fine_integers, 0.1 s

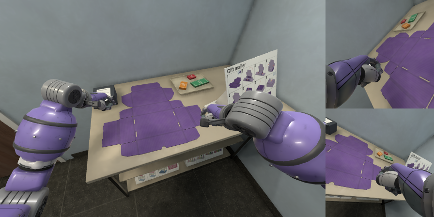R 426 -132 985, 0 0 -100, 100 0 0, 0, tips 33 81 95, 29 113 120, 5 40 67, -10 37 62. L 504 290 940, 0 0 -100, -100 0 0, 0, tips 33 -79 94, 29 -110 121, 5 -40 64, -10 -38 59. Base. Camera 149 7 1358, 70 6 -72, 9 -100 0
42572,-13224,98491,-22218,-22210,-1,0,3325,8087,9479,2918,11278,12022,535,3974,6676,-986,3680,6208,50410,29022,94029,22214,-22211,-2,0,3308,-7854,9410,2885,-11029,12116,536,-4031,6382,-992,-3758,5886,0,0,0

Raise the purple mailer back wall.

42582,-13222,98493,-22215,-22216,-4,0,3325,7787,9479,2886,10937,12118,549,4061,6359,-992,3697,5933,50405,29021,94025,22213,-22209,-6,0,3280,-7927,9447,2885,-11009,12124,534,-4033,6372,-995,-3760,5876,-7,0,0
